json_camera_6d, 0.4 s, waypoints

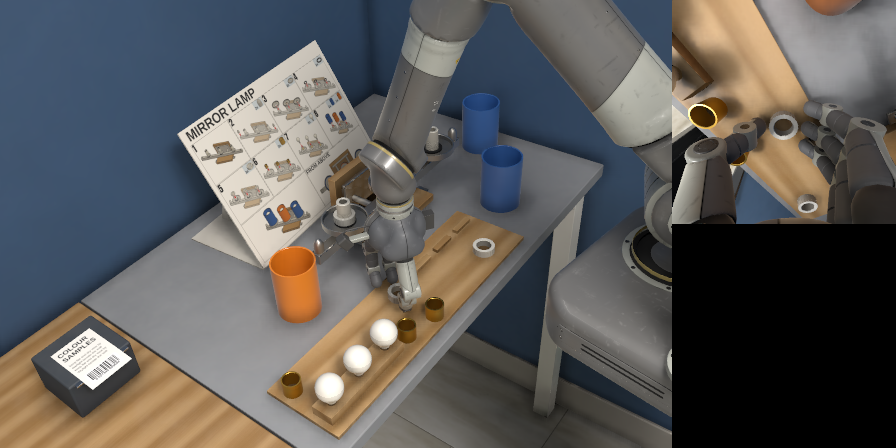R 110 110 1322, 8 76 64, -26 -60 75, 47, tips 0 -37 176, 30 34 178, 0 34 178, -30 34 178. Base. Camera 948, -9 -78 -62
{"arm": {"position": [0.110, 0.110, 1.322], "rotation": [-0.961, 0.233, -0.151, -0.265, -0.602, 0.753], "gripper": 0.047, "thumb": [0.000, -0.037, 0.176], "index": [0.030, 0.034, 0.178], "middle": [0.000, 0.034, 0.178], "ring": [-0.030, 0.034, 0.178]}, "base": [0.000, 0.000, 0.000]}

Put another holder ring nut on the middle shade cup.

{"arm": {"position": [0.111, 0.109, 1.323], "rotation": [-0.961, 0.233, -0.152, -0.265, -0.604, 0.751], "gripper": 0.030, "thumb": [0.000, -0.027, 0.176], "index": [0.030, 0.025, 0.178], "middle": [0.000, 0.025, 0.178], "ring": [-0.030, 0.025, 0.178]}, "base": [0.000, 0.000, 0.000]}
